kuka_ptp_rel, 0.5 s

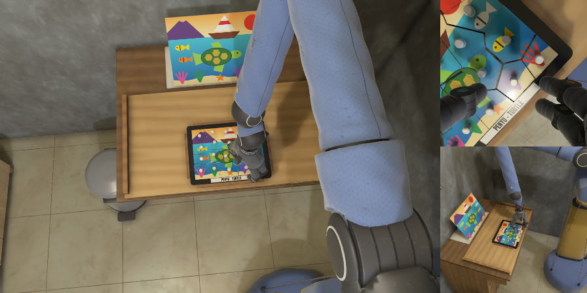R joints -1 103 -72 128 -18 -24 -22, 181 -603 70, 0 1 -100, -55 84 0, 61, tips 0 -44 177, 15 40 179, -15 39 179. Torso joints 913. Base. Camera 322 -210 1348, -5 -35 -94, -99 14 0

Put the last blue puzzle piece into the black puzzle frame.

PTP_REL {A1 0.77, A2 11.80, A3 -2.17, A4 4.21, A5 3.38, A6 7.10, A7 -0.52}
GRIP(151.0)
SET_thumb({thumb_x 0.0, thumb_y -34.1, thumb_z 1.4})
SET_index({index_x 0.0, index_y 34.9, index_z 0.6})
SET_middle({middle_x 0.0, middle_y 37.6, middle_z 0.1})
